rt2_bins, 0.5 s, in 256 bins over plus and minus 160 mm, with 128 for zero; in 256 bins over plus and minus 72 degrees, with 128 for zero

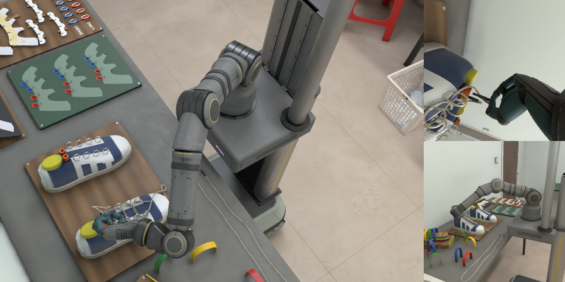R 569 152 978, 0 -95 -32, 98 -6 18, 0, tips 14 33 91, 16 42 92, 6 38 52. Base. Camera 720 670 2103, -37 -41 -83, -82 56 9

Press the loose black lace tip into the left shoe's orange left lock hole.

0 129 128 121 130 156 137 254 128 128 128 128 128 128 128 128 128 128 128 128
